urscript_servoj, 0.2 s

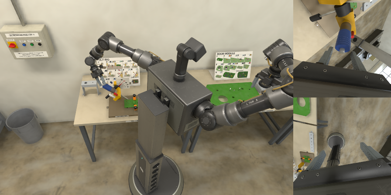R joints -23 146 57 111 -83 52 154, 409 -285 652, 0 0 -100, 0 -100 0, 110. L joints 61 125 -146 71 -49 66 47, -202 607 295, 14 -61 -78, 34 -71 62, 57. Torso joints 918. Base. Camera -532 -573 1341, 38 59 -71, 85 -52 3
servoj([-0.4079, 2.5551, 1.0018, 1.9313, -1.4540, 0.9126, 2.6869]) # right
rq_move(0) # right
servoj([1.0683, 2.1824, -2.5424, 1.2430, -0.8622, 1.1602, 0.8196]) # left
rq_move(123) # left
set_torso([0.918])
set_base([0.000, 0.000, 0.0000])

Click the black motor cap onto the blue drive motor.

servoj([-0.4103, 2.5592, 1.0005, 1.9260, -1.4540, 0.9130, 2.6843]) # right
servoj([1.0430, 2.1495, -2.4648, 1.1751, -0.9982, 1.2172, 0.7044]) # left
set_base([0.000, 0.000, 0.0003])
